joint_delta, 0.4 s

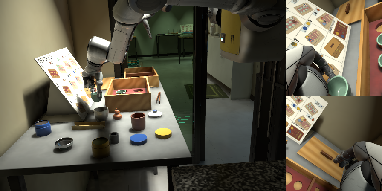R joints 12 134 -31 132 84 -21 48, 487 -492 284, 0 0 -100, 100 0 0, 104, tips 9 -10 133, 25 112 135, 7 113 135, -11 113 131. L joints 94 37 -112 93 68 -19 42, 700 -11 84, 0 0 -100, -59 80 0, 29, tips 13 -18 134, 16 -79 135, 7 -47 73, -11 -44 64. Torso joints 706. Base. Camera 489 986 372, 0 -95 -30, -100 1 -5

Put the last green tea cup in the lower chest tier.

R499499501499498499502500t500500500i500500500r500500500 L538513534591434424617485t501487498i501513498m500499495r500498496
